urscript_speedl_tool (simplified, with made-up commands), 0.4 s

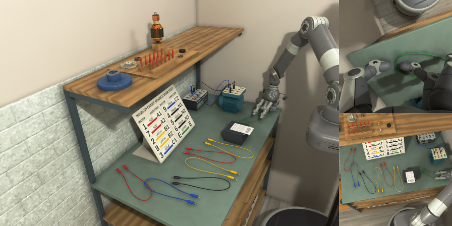R 615 904 1529, -4 100 -3, -81 -5 -58, 21, tips 0 -23 158, 30 125 156, 0 21 160, -30 123 159. Base. Camera 910, -3 49 87, 100 6 0

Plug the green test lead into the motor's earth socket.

speedl(in_tool([-0.001, 0.001, -0.045, 0.00, 0.00, 0.00]), a=5)
rq_move(221)
set_thumb([0.000, 0.000, 0.000])
set_index([0.000, 0.000, 0.000])
set_middle([0.000, 0.000, 0.000])
set_ring([0.000, 0.003, -0.003])
set_base([0.000, 0.000, 0.000])
